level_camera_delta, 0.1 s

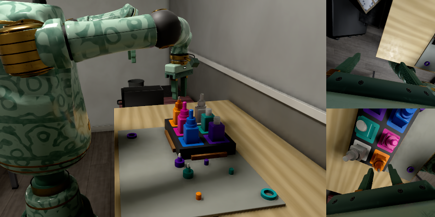R 56 283 972, 0 100 0, -66 0 -75, 41. L -158 196 1329, 1 100 0, 24 0 -97, 110. Base. Camera 449, -1 33 94, 100 2 0

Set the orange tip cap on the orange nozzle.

R504481455500487500489 L500500499500500500500
